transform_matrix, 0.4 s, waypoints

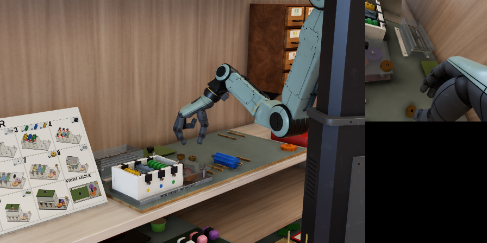R 538 275 94, 0 0 -100, 21 98 0, 36, tips 20 29 149, 31 84 150, 8 84 150, -13 49 80. Base. Camera -1117 628 579, 95 -18 -24, -19 -98 1
matrix: -0.977 0.215 -0.002 0.538 0.215 0.977 -0.001 0.275 0.002 -0.001 -1.000 0.094; gripper: 0.036; thumb: 0.020 0.029 0.149; index: 0.031 0.084 0.150; middle: 0.008 0.084 0.150; ring: -0.013 0.049 0.080
base: 0.000 0.000 0.000

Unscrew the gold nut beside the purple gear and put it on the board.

matrix: -0.881 0.473 -0.008 0.523 0.473 0.881 -0.002 0.284 0.006 -0.005 -1.000 0.109; thumb: 0.019 0.028 0.149; ring: -0.013 0.049 0.079
